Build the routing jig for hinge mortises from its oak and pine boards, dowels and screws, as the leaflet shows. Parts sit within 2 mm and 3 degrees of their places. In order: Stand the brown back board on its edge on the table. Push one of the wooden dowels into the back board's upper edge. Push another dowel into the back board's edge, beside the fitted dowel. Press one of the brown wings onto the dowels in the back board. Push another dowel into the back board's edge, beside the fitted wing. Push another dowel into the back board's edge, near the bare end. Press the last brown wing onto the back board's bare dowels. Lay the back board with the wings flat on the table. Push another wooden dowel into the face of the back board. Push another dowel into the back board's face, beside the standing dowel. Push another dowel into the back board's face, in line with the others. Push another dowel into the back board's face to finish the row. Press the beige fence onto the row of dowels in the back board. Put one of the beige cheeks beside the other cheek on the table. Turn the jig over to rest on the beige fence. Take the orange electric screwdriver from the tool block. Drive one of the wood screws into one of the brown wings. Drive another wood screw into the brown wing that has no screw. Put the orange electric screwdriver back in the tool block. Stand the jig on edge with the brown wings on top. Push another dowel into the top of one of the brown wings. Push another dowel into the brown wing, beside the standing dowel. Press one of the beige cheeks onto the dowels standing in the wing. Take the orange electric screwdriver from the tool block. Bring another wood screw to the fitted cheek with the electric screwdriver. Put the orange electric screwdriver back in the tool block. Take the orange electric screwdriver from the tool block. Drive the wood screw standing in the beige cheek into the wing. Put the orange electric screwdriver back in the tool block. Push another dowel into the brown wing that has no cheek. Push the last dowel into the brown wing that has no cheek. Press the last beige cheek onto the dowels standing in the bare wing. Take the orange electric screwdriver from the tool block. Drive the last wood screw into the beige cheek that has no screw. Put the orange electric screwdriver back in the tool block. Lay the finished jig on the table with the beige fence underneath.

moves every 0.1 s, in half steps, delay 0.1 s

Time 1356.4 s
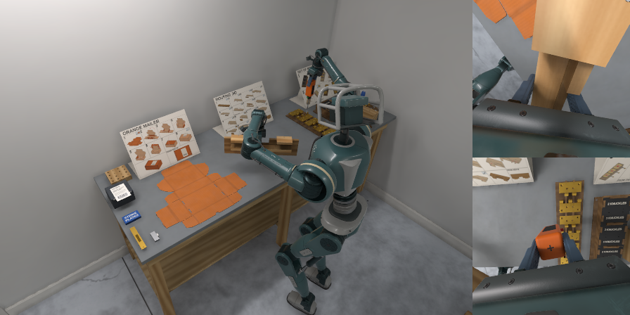C539 R617733716485598514569500573042e653714648 L525775602499600498506502600058e513717528

B501493495
B500494496
B500496497
B500498498
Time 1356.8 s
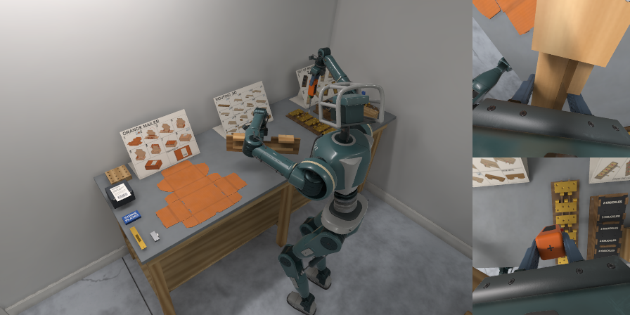C539 R621734719485598514570500572042e657714650 L528775606499600498507502600058e515717532

hold
B500499499
B500497498
B500495497
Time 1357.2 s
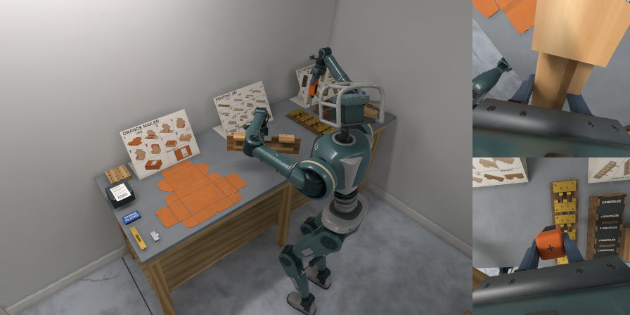C539 R622733719485598515570500571042e658714650 L528775606499600498508502600058e515717533

B501494496
B501493495
B501492494
B500490493
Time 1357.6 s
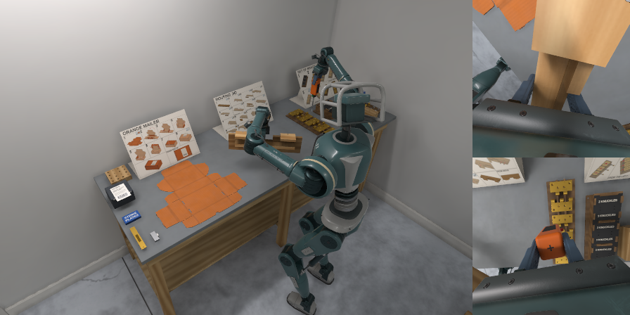C539 R626733721485598515571500570042e660714652 L531775610499600498509502600058e517717536

B500490493
B500490493
B501490492
B501489492
